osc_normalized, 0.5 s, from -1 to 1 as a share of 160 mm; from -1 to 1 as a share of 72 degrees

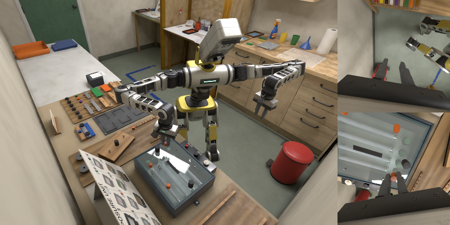R 390 -310 149, -1 0 -100, -53 -85 0, 16. L 323 232 202, 0 0 -100, -93 -37 0, 32. Base. Camera 1034 -423 888, -76 15 -64, 18 98 1

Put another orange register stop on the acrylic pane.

[0.521, 0.515, 0.026, 0.000, 0.000, 0.000, 1.00, 0.000, 0.000, 0.000, 0.000, 0.000, 0.000, 0.41, 0.000, 0.000, 0.000]
